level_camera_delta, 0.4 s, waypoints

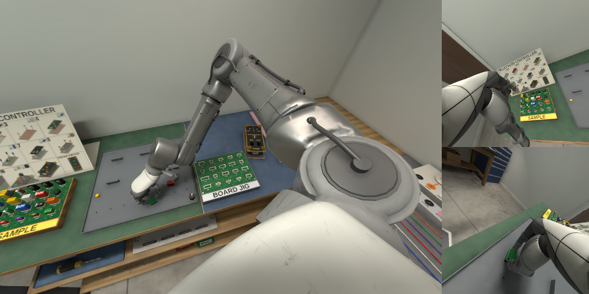R -269 610 266, -2 100 -1, -82 -2 -57, 10, tips 16 32 134, 17 69 135, 7 48 76, -11 43 68. L -598 225 108, 0 100 0, 63 0 -77, 104, tips 9 10 133, 25 -112 135, 6 -113 135, -11 -113 131. Base. Head -39 48. Camera 642, 0 75 66, 100 0 0

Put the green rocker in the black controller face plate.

R500497500500500500490t501514496i502486496m500500495r500501495 L500500500 B500500500 E501500
